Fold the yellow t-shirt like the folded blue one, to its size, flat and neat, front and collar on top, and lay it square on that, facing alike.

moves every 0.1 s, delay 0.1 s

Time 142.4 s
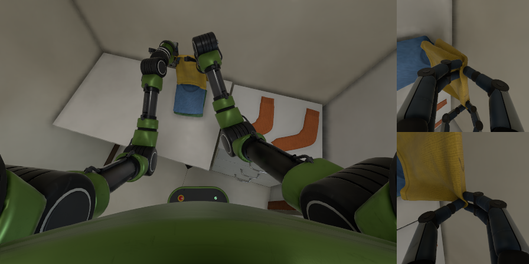C566 R509650413506557582507418557000t500495640i512507644m488507645e535633301 L474650417520574564522433571000t500508641i512490644m488491645e450645286

hold
hold
hold
hold
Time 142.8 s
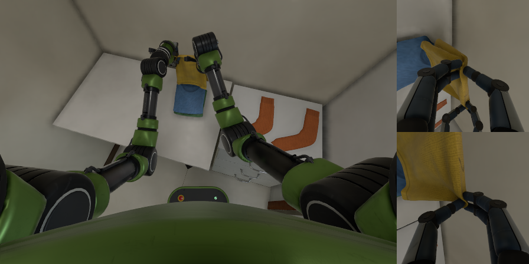C566 R509650413506557582507418557000t500495640i512507644m488507645e535633301 L474650417520574564522433571000t500508641i512490644m488491645e450645286

hold
hold
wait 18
R500499501 L500499502
R500499505 L500499505
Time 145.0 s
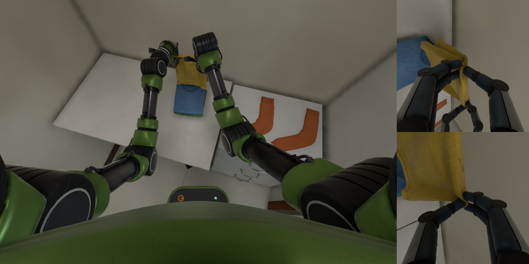C566 R509650413506557582507418557000t500495640i512507644m488507645e535633301 L474650417520574564522433571000t500508641i512490644m488491645e450645286

R500499510 L500499510
R500499515 L499500514
R499500518 L499500518
R499500520 L499500521
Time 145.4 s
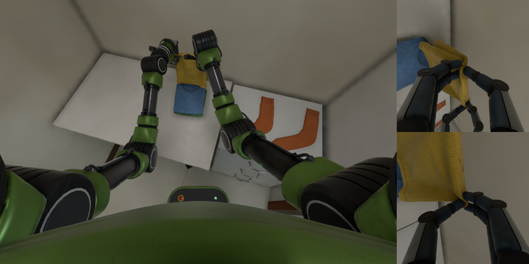C566 R508650417506557582507418557000t500495640i512507644m488507645e535631304 L474650421520574564522433571000t500508641i512490644m488491645e450643288

R499500521501499500500 L499500521501499500500
R500501521 L500500521
R500502520 L500502520
R500503520 L500502520
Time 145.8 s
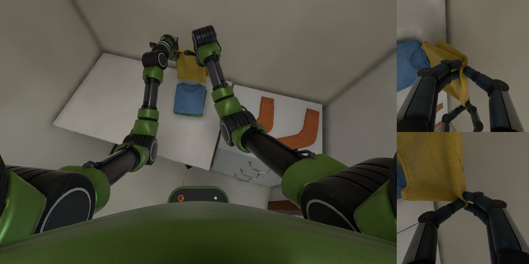C566 R508651425506557582506418556000t500495640i512507644m488507645e534625309 L474651429520574565521432570000t500508641i512490644m488491645e451639295

R501506520 L500506520
R501510520 L501510520501499499500
R501514517 L501514518
R501516514501500500500 L501517514
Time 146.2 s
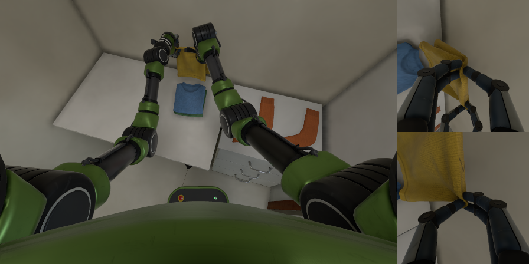C566 R508654431506557582506418556000t500495640i512507644m488507645e533622313 L474654435520573565521432570000t500508641i512490644m488491645e451636300

R501518509 L501517510502500500500
R501518505 L500519505
R501519502 L500519502
R501518500 L500517500501499500500
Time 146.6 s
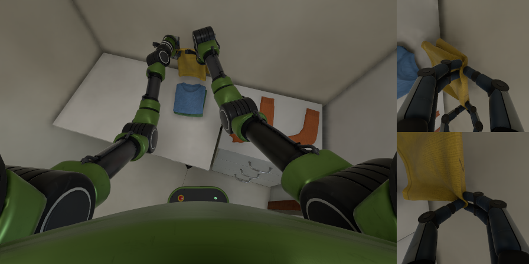C566 R508660434506556583506417556000t500495640i512507644m488507645e533619315 L474660438520572566521431569000t500508641i512490644m488491645e451634302

R501515499 L501514499
R501512499 L501511499
hold
L500503498
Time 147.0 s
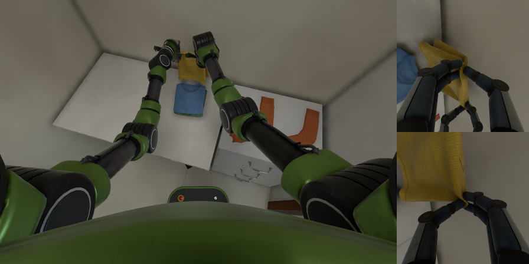C566 R508665435506556583506417556000t500495640i512507644m488507645e533618316 L474665439519572567520431569000t500508641i512490644m488491645e451634303

hold
L500499498
hold
hold
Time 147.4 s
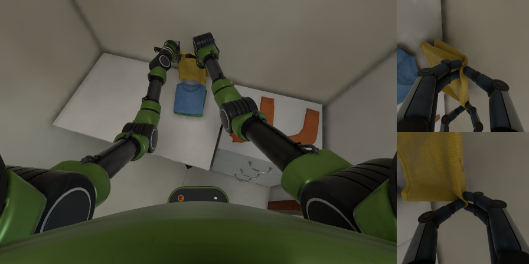C566 R508665435506556583506417556000t500495640i512507644m488507645e533618316 L474665438519572567520431569000t500508641i512490644m488491645e451634303

hold
hold
R500498498 L502497498
hold
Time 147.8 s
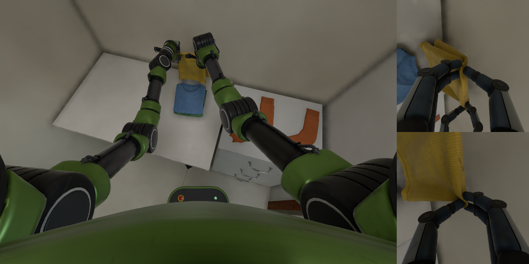C566 R508665435506556583506417556000t500495640i512507644m488507645e533618316 L474665439519572567520431569000t500508641i512490644m488491645e451634303

hold
hold
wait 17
R500499494 L500498494
R500499489 L499498488
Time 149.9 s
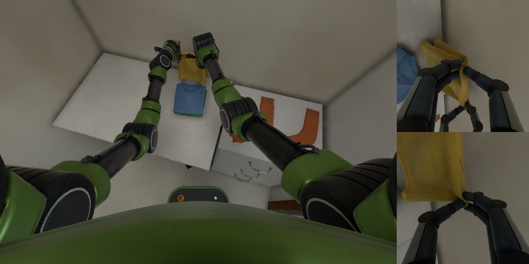C566 R508665435506556583506417556000t500495640i512507644m488507645e533619316 L474665438519572567520431569000t500508641i512490644m488491645e451634302

R499499481499500500500 L498498481
R498499475 L498499475499500500500
R498499472499500500500 L498499472
R498501471498500500500 L498501470498500500500
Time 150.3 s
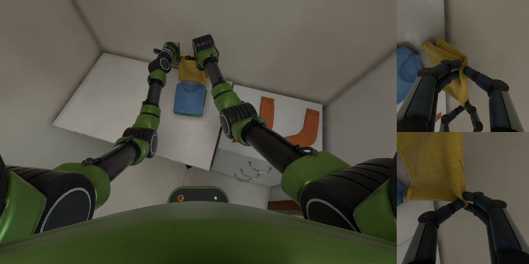C566 R507665429506557582506418557000t500495640i512507644m488507645e534625310 L474665433519572566520431569000t500508641i512490644m488491645e451639296

R498504471 L498504470
R498507471498500500500 L497506471
R498510473498500500500 L497510473499500500500
R498512475 L498512475
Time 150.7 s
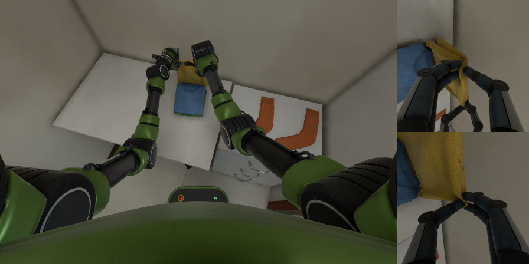C566 R507667420506558581506419558000t500495640i512507644m488507645e535631304 L473667424519573565520432570000t500508641i512490644m488491645e450643288

R498512479 L498513479499500500500
R499512484499500500500 L499511484
R500507490 L500507490
R500504494
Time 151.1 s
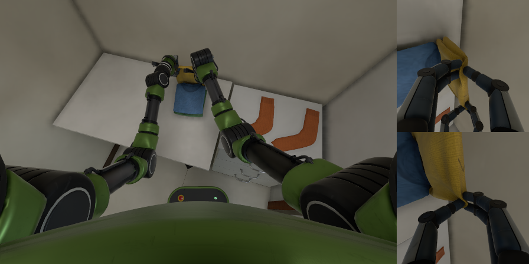C566 R506671414506560580506420559000t500495640i512507644m488507645e535634300 L472671418519574565521433571000t500508641i512490644m488491645e450646283

hold
hold
hold
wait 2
L500499499
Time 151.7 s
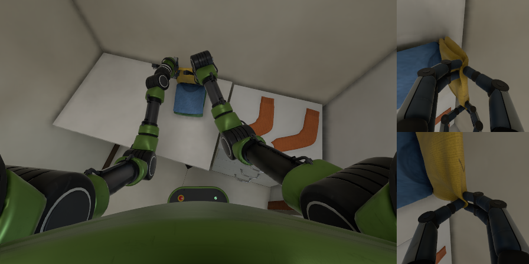C566 R506672413506560580506420560000t500495640i512507644m488507645e535634299 L472672417519574564521433571000t500508641i512490644m488491645e449646282

hold
hold
L500499499
hold
hold
L500499499
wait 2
R500503496499500500500 L500502495499500501500
R500507491 L500506491
R499513484498500501500 L499513484
R498518478 L498518478499501500500
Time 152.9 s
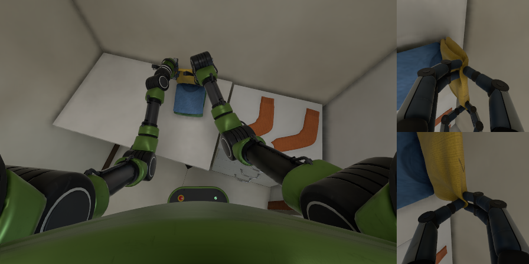C566 R506673412505561579507421560000t500495640i512507644m488507645e536635298 L472674415519575564521434572000t500508641i512490644m488491645e449647281

R498521475498500500500 L498522474498501500500
R498523473498500500500 L497522474
R498524473497500500500 L498524473498500501500
R498525473 L498524473498500501500
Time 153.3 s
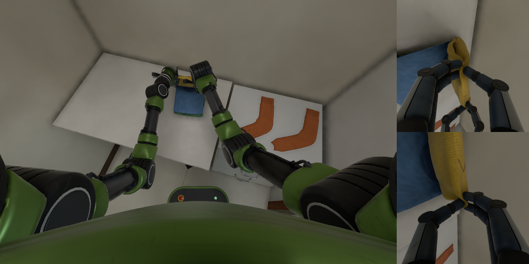C566 R505681404505563578507422562000t500495640i512507644m488507645e537640292 L471681407519576562522435573000t500508641i512490644m488491645e448649274

R498524473497500500500 L498524473498500501500
R498524473497500500500 L498524473498500500500
R498524473497500501500 L498524473498500500500
R498523474 L497523474498500500500
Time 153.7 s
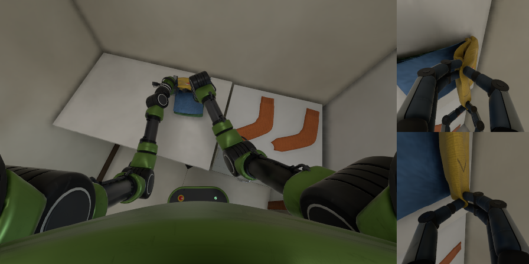C566 R504689395505565576507424565000t500495640i512507644m488507645e538643286 L470689399519577561522437574000t500508641i512490645m488491645e448651266

R498520477498500501500 L498520477498500501500
R499515482 L499515482
L500509489
R500504494
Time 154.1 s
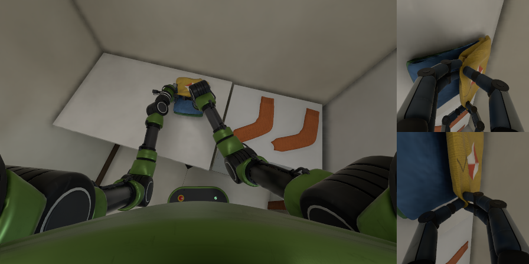C566 R504695390505566575508425566000t500495640i512507644m488507645e540645281 L470695393518579559523438575000t500508641i512490645m488491645e447652261

hold
hold
L500499499
hold
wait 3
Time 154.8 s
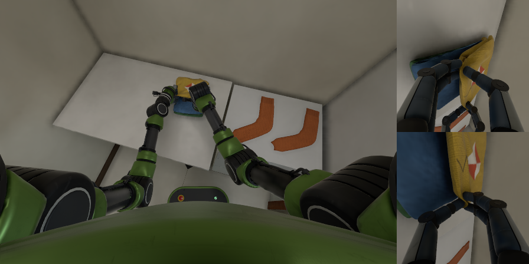C566 R503695389505567574508425566000t500495640i512507644m488507645e540645281 L470695393518579559523438575000t500508641i512490645m488491645e447652261

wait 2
R500501497 L500501497
R500503494499500500500 L499503494499500500500
R499506490 L499506490
R499508487 L499508486499500500500
R498510484499500500500 L498510484499500500500
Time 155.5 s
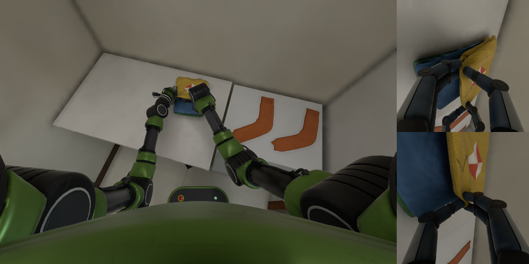C566 R503697387505567574508426567000t500495640i512507644m488507645e540646279 L469697390518579558523439576000t500508641i512490645m488491645e447653259

R498510483498500500500 L498511482
R498510482 L498510482498500501500
R498510481498499500500 L498510482
R498510481 L498509482
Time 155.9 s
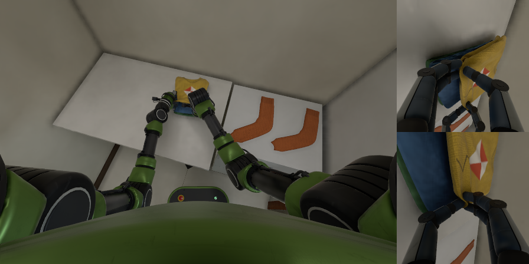C566 R502700381505569573508427568000t500495640i512507644m488507645e541647276 L468701385517580557523440577000t500508641i512490645m488491645e447653255

R498509481498500500500 L499508481498500500500
R499509481 L499508481
R499507482 L499508481
R499506484499500501500 L499506484499501500500
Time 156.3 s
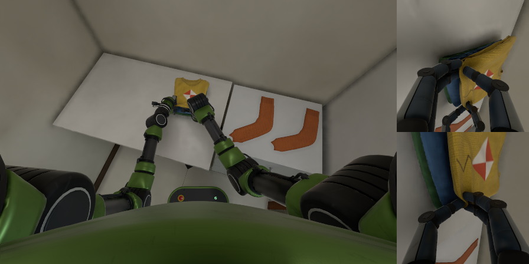C566 R502703376505570572508428569000t500495640i512507644m488507645e542649272 L468703379517581556523442578000t500508641i512490645m488491645e446653250

R499505487 L499505487
R500503491 L499503491
R500502495499500500500 L500502495499500501500
L500502497
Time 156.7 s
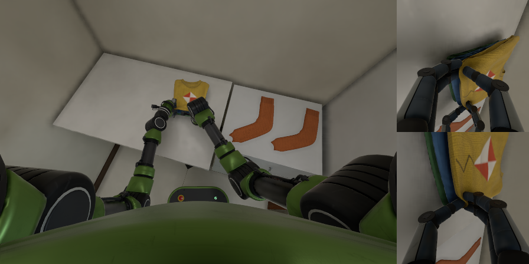C566 R502706373504570571508429570000t500495640i512507644m488507645e544651270 L469706377517581555524442578000t500508641i512490645m488491645e447655247

Li500521489
hold
hold
R501500497t500520488i500481490m500480489 L500501497
R501500495t500518490i500482491m500481490 L499500495
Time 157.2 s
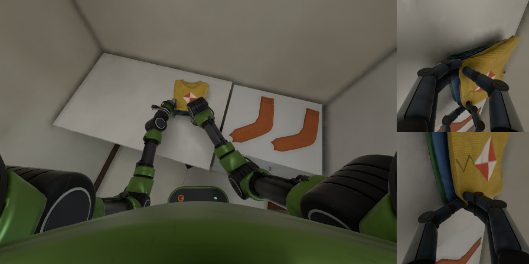C566 R502706373504570571508429570000t500495640i512508644m488507645e544651270 L469706376517582555524442578000t500508641i512490645m488491645e447655247

R501499492t500512495i500488495m500487494 L499500492t500484492i500515493m500515493
R500498490t500498501i500500499m500500499 L498499490t500499500i500501499m500501499
R500497489t500486504i500510501m500510501 L498498489t500511504i500492502m500491502
R500497489t500487504i500508501m500509501 L498497489t500512504i500491502m500491501
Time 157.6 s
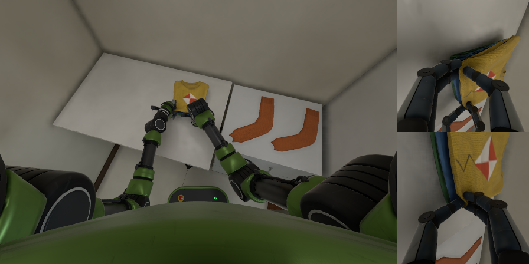C566 R502706370504571571508429570003t500491642i512510645m488510645e545652268 L468706374517582555524443578006t500511643i512488645m488488646e447655244

R500497489t500482503i500516502m500516501 L499496489t500518504i500485502m500486501
R500497490t500492502i500507501m500507501 L499496489t500508502i500494501m500494501
R500497491t500492501i500509501m500508501 L499496491t500507500i500493500m500493500
R500497492500499500500t500496500m500504500 L499497492
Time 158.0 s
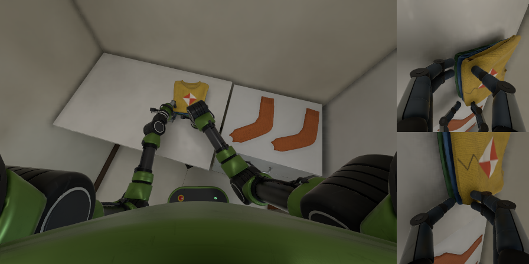C566 R502705367504571571508429570030t500476646i512522646m488522647e546653266 L468705371517582555524443578031t500525646i512477647m488477647e447655241

R501495494501497500500 L499495495
R502493496503494500500 L500493497
R504489497505489500500m500501500 L500488499501501500500
R505484498507485500500 L500484500
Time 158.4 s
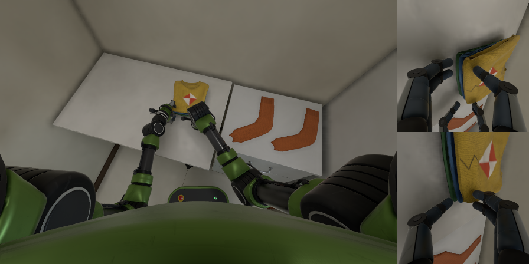C566 R503703366500569572504428569036t500473645i512526647m488525646e548653263 L467703369517582555524443578036t500527646i512474647m488474646e447655240

R506481498509481499500 L499480501502502500500
R506480498510479498500 L499479501
R507479499510478497500 L498478502501502501500
R507480500510479496500 L498479502
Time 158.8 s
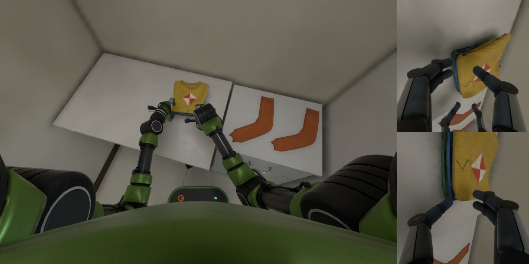C566 R504697366484562577488421561036t500473645i512526647m488526647e552655257 L467697370518581556526441577036t500527646i512474647m488474646e447655239

R505485500507484496500 L499484502501501501500
hold
R501496499502496499500
L500498499
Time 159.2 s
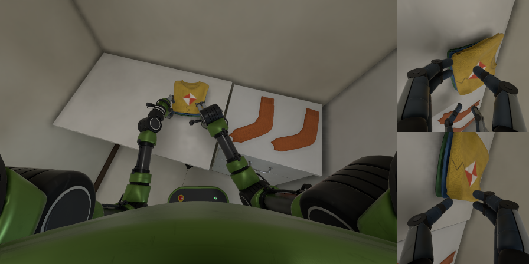C566 R505693366476558578478418554036t500473645i512526647m488526647e553655255 L466693371518581556527441576036t500527646i512474647m488474646e447655240

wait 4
R500500500
hold
hold
hold
R501494500503494498500 L499494500
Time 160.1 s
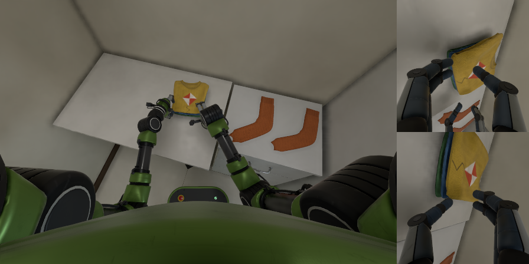C566 R505693366475557578478418553036t500473645i512526647m488526647e553655255 L466693371518581556527441576036t500527646i512474647m488474646e447655240

R503489501506487496500 L499488502500501501500
R504485501508482494500 L498484503
R504483502508480493500 L499483504
R504483504509479492500 L499484505500501501500
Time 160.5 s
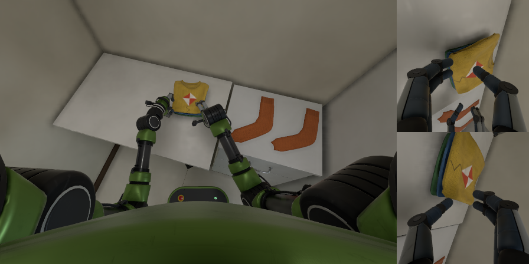C566 R505690366467554577468417545036t500473645i512526647m488526647e554655254 L466689372518581556528441576036t500527646i512474647m488474646e447655240

R504483506509478491500 L499484508499501502500
R504484509509479490500 L499484510
R505484511509480489500 L500484512499501502500
R506484514509480489500 L500484514
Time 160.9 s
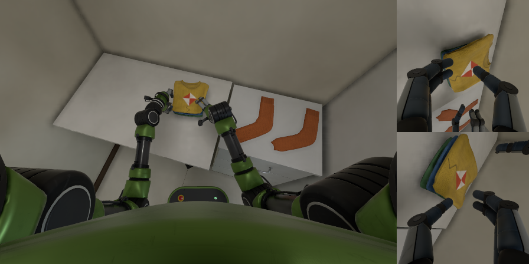C566 R506685369454551573451417527036t500473645i512526647m488526647e555655253 L466685374517582555530442576036t500527646i512474647m488474646e447655243

R506484516509480488500 L501484516499501501500
R507484517508480487500 L501485518499501501500
R507485518508481487500 L501486519498501502500
R507486518508481487500 L501487519498501502500
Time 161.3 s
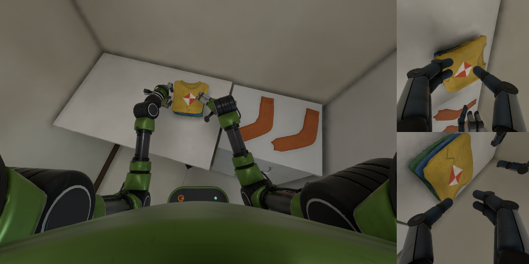C566 R508680374445551566436423506036t500473645i512526647m488526647e554655257 L466680380516583554532444576036t500527646i512474647m488474646e447655250

R507487519507481486500 L501487520498501502500
R507488519507481485500 L502488520498501501500
R506489520507481485500 L502489520497501502500
R506490519506482485500 L502490519497500502500
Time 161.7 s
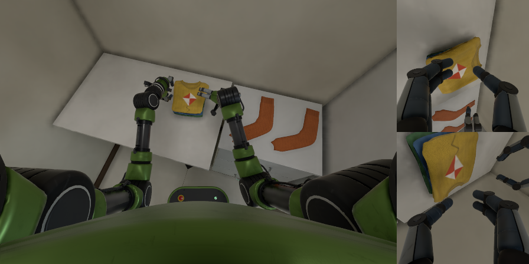C566 R510676381439556557425436483036t500473645i512526647m488526647e553653265 L466676387515584551534447578036t500527646i512474647m488474646e448654260

R506491518506482485500 L502491518496500502500
R505492517505483485500 L501492517496500502500
R505493516505483484500 L502493516496500501500
R504493516504482484500 L501494516496500501500
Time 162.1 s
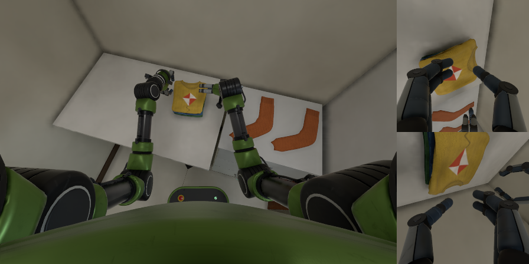C566 R511672386439563548421450465036t500473645i512526647m488526647e550650272 L466672393513587548535451580036t500527646i512474647m488474646e447651268

R504494516504482484500 L502494516496500501500
R503494516503482483500 L502494517495499502500
R503494516503482483500 L502495517495499502500
R502494517503482483500 L502495517495499502500
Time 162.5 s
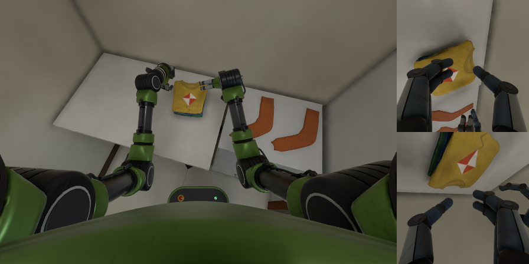C566 R512671392442572539422467447036t500473645i512526647m488526647e549647279 L466671399512590543535456582036t500527646i512474647m488474646e448649276

R502494517503481483500 L502495517495500502500
R501495517502482483500 L502495516495500502500
R501495516502482483500 L502495516494499502500
R500495516502483483500 L502495516494499502500
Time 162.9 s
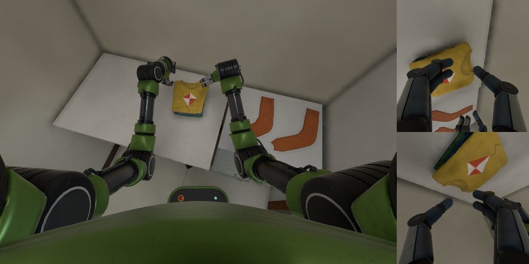C566 R512669397450581529430482431036t500473645i512526647m488526647e547644287 L467669404510592538536462585036t500527646i512474647m488474646e449645284

R501495516501483483500 L502495516494499502500
R500495517500483483500 L503496516494499502500
R500495517500482483500 L503496516493499502500
R499496517500482483500 L503497516492499502500
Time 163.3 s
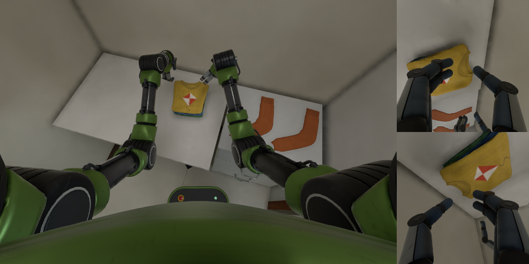C566 R512668403461590521443494418036t500473645i512526647m488526647e544639295 L467669409507595531536469588036t500527646i512474647m488474646e450641292

R499497516499482483500 L502496516492499502500
R499497517498482483500 L503497516492498502500
R499497517498482483500 L503497517491498502500
R499496517497482483500 L503497517490498502500
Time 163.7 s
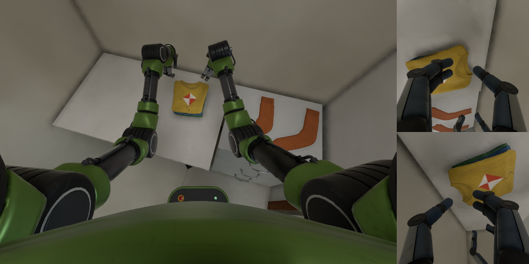C566 R512668408475596513460502408036t500473645i512526647m488526647e541633303 L468668415505597522535478591036t500527646i512474647m488474646e451635302

R499497516496483483500 L502497516489499502500
R499497515495484484500 L502497515489499503500
R498498514495485485500 L502497514488499503500
R498498511495487488500 L502497511489499502500
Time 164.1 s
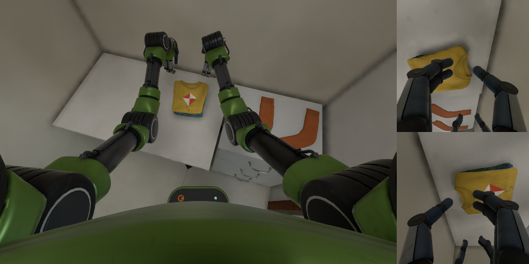C566 R512668413492600505478503402036t500473645i512526647m488526647e537625311 L469668420502600509534491594036t500527646i512474647m488474646e453626312

R499498508496490491500 L502497508490499502500
R500498504497494494500
hold
hold
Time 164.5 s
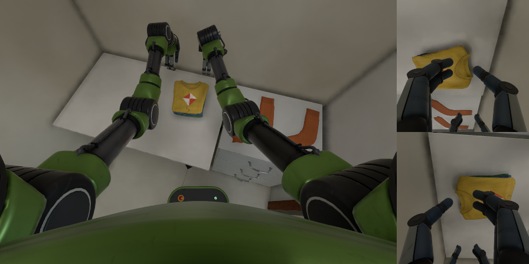C566 R512667415500600500487500401036t500473645i512526647m488526647e535620314 L469667422500600501533499594036t500527646i512474647m488474646e454619318

hold
hold
L501500499
R501504499e500502502 L500504499e500500504
R501511499e500509502 L500511499e500508503
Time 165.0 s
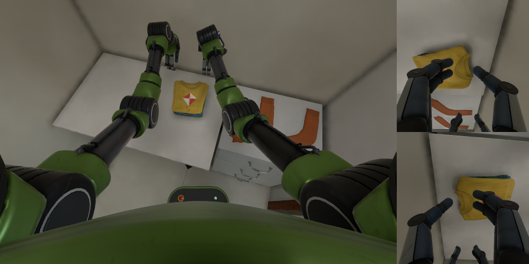C566 R512667415500600500487500401036t500473645i512526647m488526647e535620315 L469668422500600500533500594036t500527646i512474647m488474646e454618319

R501521499e500517502 L500521498e500516503
R500529499e500522502 L500529498e500521503
R500530499e500524502 L500531499e500523503
R500528499e500525502 L500528499500500500500e500523503
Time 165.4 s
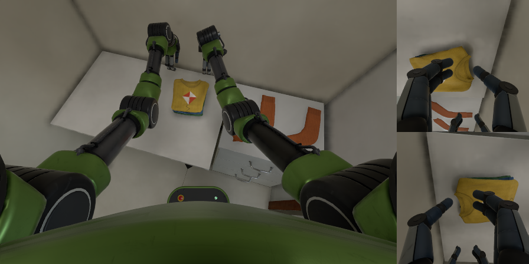C566 R512677415500600500485500401036t500473645i512526647m488526647e533630314 L469677422500600500535500594036t500527646i512474647m488474646e452628319

R500527499e500525502 L501527499e500524503
R500526498e500526502 L501526498e500524503
R500526498e500525502 L501526498e500524503
R500522498e500524503 L500522498e500524503
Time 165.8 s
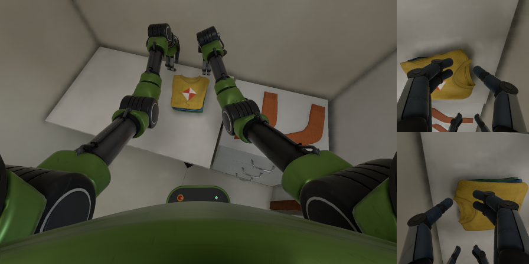C566 R511672414500600500487500401036t500473645i512526647m488526647e533624313 L468673420500600500534500594036t500527646i512474647m488474646e452622317

R501514499e500519503 L500514499e500518503
hold
hold
hold
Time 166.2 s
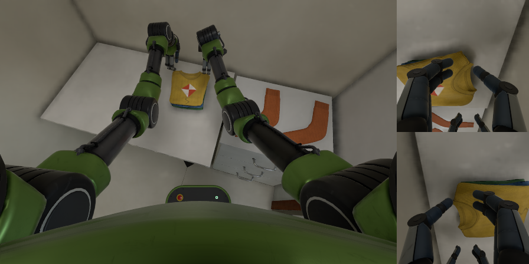C567 R509669413500600500488500401036t500473645i512526647m488526647e533622313 L466670419500600500532500595036t500527646i512474647m488474646e451620316

R500500498
hold
hold
R500502498 L500501498
R500504498t500499500i500501500m500502500 L500504497t500501500i500499500m500499500
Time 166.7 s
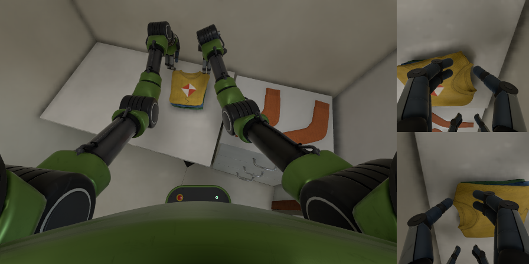C566 R513669415500600500487500401036t500473645i512526647m488526647e536622314 L470670421500600500534500594036t500527646i512474647m488474646e454620318

R500508497500501500500 L500508496500499500500
R500511496t500498500i500502500m500502500 L501511496t500502500i500498500m500498500
R499513496500502500500 L501514496t500501500
R499515496t500498500i500502500m500502500 L501515496500499500500t500502500i500498500m500498500
